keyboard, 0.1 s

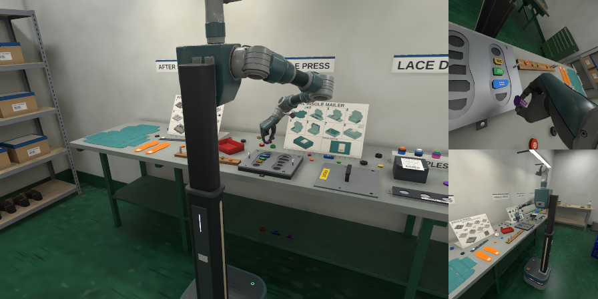R 215 509 1451, -5 99 13, -93 0 -36, 6, tips 15 32 124, 15 62 125, 7 45 63, -10 43 56, -22 42 51. Base. Camera 603, -2 35 93, 100 4 0

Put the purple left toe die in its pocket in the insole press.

> a1 f3 s11 q7 x6
